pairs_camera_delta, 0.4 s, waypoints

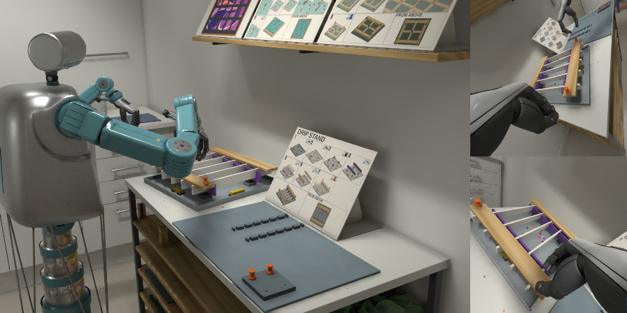R -150 2 1766, -21 94 26, 63 -8 78, 27, tips 15 26 124, 21 67 126, 4 68 125. L -453 -118 2114, 3 96 28, -99 -2 15, 0, tips 15 -44 123, 23 -49 125, 5 -49 124. Base. Camera 687, -2 -96 -28

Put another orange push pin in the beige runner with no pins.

R: position x=+121 y=+47 z=-78 rotation rx=+0.6 ry=+7.9 rz=-11.6 grip=+1 thumb thumb_x=+0 thumb_y=-1 thumb_z=+0 index index_x=+0 index_y=+0 index_z=+0 | L: position x=+4 y=+0 z=+0 rotation rx=+0.1 ry=+0.0 rz=+0.1 thumb thumb_x=+3 thumb_y=-14 thumb_z=-5 index index_x=-3 index_y=+10 index_z=-5 middle middle_x=-1 middle_y=+4 middle_z=-2 | base forward=+0 left=+0 turn_left=+0.0
